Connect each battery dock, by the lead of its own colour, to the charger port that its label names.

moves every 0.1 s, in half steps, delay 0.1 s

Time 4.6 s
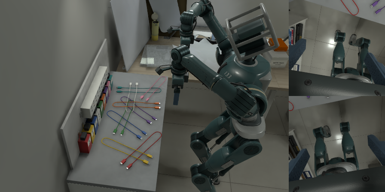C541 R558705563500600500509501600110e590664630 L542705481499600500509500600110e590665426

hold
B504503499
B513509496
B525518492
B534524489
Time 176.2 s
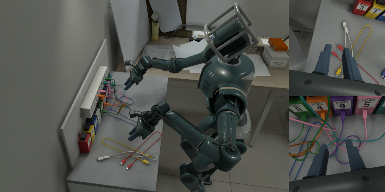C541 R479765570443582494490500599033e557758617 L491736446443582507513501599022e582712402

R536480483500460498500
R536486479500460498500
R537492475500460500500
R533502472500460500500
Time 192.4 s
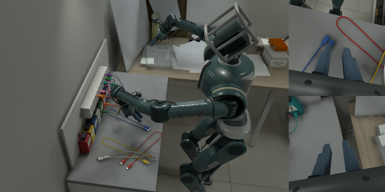C541 R518736649443582508513500599022e612726667 L503776513555582487477500403022e524716469

L504524528500536500500
L506532531502536500500
L508540533502534500500
L505544526500522502500
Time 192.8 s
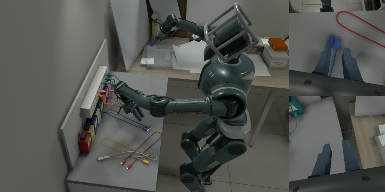C541 R518736649443582508513500599022e612726667 L504782519550582473452500412022e524720480

L502540514500510502500
L501526504
hold
L500502500500500500500
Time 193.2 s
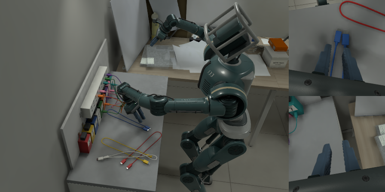C541 R518736649443582508513500599022e612726667 L504789522547582469445500416022e524723483

hold
hold
L504508499
L506516499500502500500
L506524499
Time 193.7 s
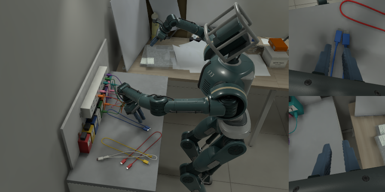C541 R518736649443582508513500599022e612726667 L504789522547582469445500416022e524724483

L504528501e500510512
L504528499
L504522497
L503514490
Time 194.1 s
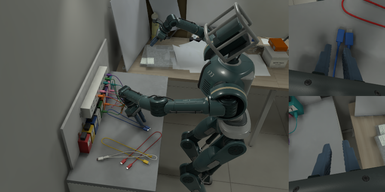C541 R518736649443582508513500599022e612726667 L505795522547582468445500417022e524726484

L502506486
L502502482
L502500484
L507500493
